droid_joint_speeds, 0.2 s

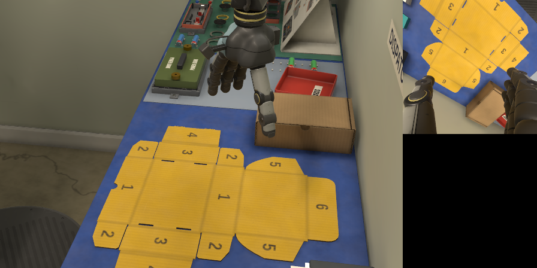R joints 50 53 5 94 -7 33 -131, 547 -520 1035, 0 0 -100, 0 100 0, 152, tips 0 -92 176, 30 90 178, 0 90 178, -30 90 178. Torso joints 769. Base. Camera 74 -1348 1610, 34 75 -57, 91 -41 0

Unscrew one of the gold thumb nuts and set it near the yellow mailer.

[0.02, -0.02, 0.01, 0.03, 0.00, -0.02, -0.01, 0.00, 0.000, 0.000, 0.000, 0.000, 0.000, 0.000, 0.000, 0.000, 0.000, 0.000, 0.000, 0.000, 0.000, 0.206, 0.000, 0.00]
